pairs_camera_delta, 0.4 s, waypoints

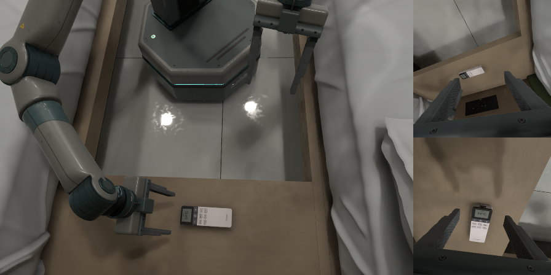R -108 207 749, 44 35 83, 7 -93 35, 90. L 146 -124 612, -10 77 63, 95 26 -17, 90. Camera 849, -7 -36 -93

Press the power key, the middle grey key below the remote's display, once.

R: position x=+52 y=+19 z=+46 rotation rx=-0.9 ry=+14.2 rz=-5.6
